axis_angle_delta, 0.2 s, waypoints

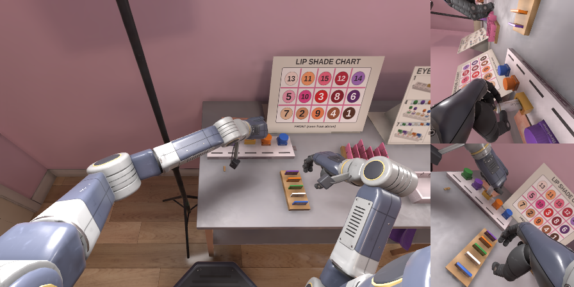R 404 -310 96, -1 0 -100, 98 19 -1, 43, tips 14 18 124, 23 76 125, 7 76 126, -10 40 66, -21 39 60. L 611 -140 80, 71 3 -70, -3 100 1, 7, tips 17 -31 106, 18 -63 108, 6 -44 67, -10 -42 60, -22 -41 55. Base. Head 0 53. Camera 108 -1 663, 60 0 -80, 0 -100 0

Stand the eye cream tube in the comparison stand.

right position: 0.0 0.0 0.0; gripper: 4.3; thumb: -0.1 0.0 0.0; middle: 0.0 0.0 0.0; ring: 0.0 0.0 -0.1; little: 0.0 0.0 0.0
left position: 0.0 0.0 0.0; gripper: 1.1; thumb: 0.0 0.4 0.1; index: 0.0 -0.4 0.0; middle: 0.0 0.0 0.0; ring: 0.0 0.0 0.0; little: 0.0 0.0 -0.1
base: 0.0 0.0 0.0
